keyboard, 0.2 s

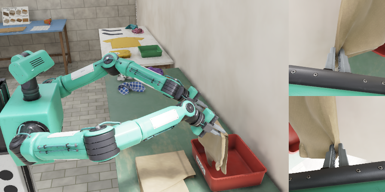R 304 669 977, 80 59 12, 58 -81 11, 8. L 273 666 1189, 80 59 14, -58 81 -9, 8. Base. Camera 968, -1 45 89, 100 3 0

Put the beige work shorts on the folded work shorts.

R> a16 f10 s2 j1 x1 L> a16 f9 s2 j1 x1
